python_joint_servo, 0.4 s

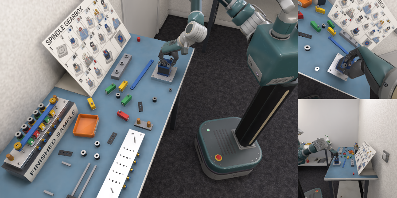R joints 127 40 -118 126 -103 85 -68, 475 -115 111, -2 0 -100, 87 -49 -2, 21, tips 15 29 124, 24 65 125, 6 65 125, -10 40 66, -21 39 59. Torso joints 602. Base. Camera 713 699 915, -11 -60 -79, -99 17 0
arm.servo_j([2.211, 0.693, -2.060, 2.191, -1.795, 1.479, -1.190])
arm.gripper.move(0.021)
arm.move_thumb(0.015, 0.029, 0.124)
arm.move_index(0.024, 0.065, 0.125)
arm.move_middle(0.006, 0.065, 0.125)
arm.move_ring(-0.010, 0.040, 0.066)
arm.move_little(-0.021, 0.039, 0.059)
torso.move(0.602)
base.move(0.000, 0.000, 0.000)

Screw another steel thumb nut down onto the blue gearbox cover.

arm.servo_j([2.191, 0.995, -2.075, 2.226, -1.804, 0.976, -2.169])
arm.gripper.move(0.014)
arm.move_thumb(0.015, 0.033, 0.124)
arm.move_index(0.024, 0.060, 0.125)
arm.move_middle(0.006, 0.061, 0.125)
arm.move_ring(-0.010, 0.040, 0.067)
